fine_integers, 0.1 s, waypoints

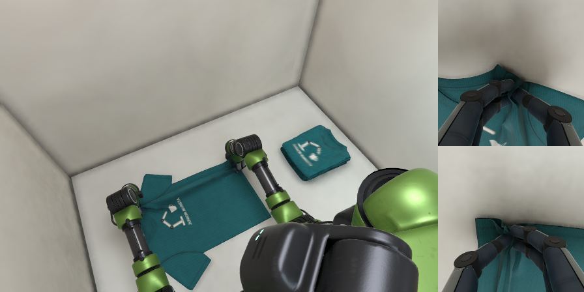R 617 -216 26, 0 0 -100, -97 -23 0, 0, tips 0 -7 145, 12 7 146, -12 9 146. L 615 212 26, 0 0 -100, 97 -25 -1, 0, tips 0 10 145, 12 -4 147, -12 -3 146. Base. Camera 41 99 1107, 53 -23 -82, -44 -90 -4
61692,-21561,2598,24654,-19419,-32,0,0,-650,14498,1151,741,14602,-1151,853,14648,61485,21227,2565,-24748,-19268,30,0,0,989,14452,1152,-390,14655,-1152,-287,14583,0,0,0

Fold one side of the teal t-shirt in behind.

62135,-21624,5487,24578,-19363,-280,0,0,2541,12277,1151,-1738,13194,-1151,-1856,13190,61880,21258,5470,-24676,-19207,149,11,0,-2221,12368,1151,2176,13098,-1152,2116,13120,10,45,-1
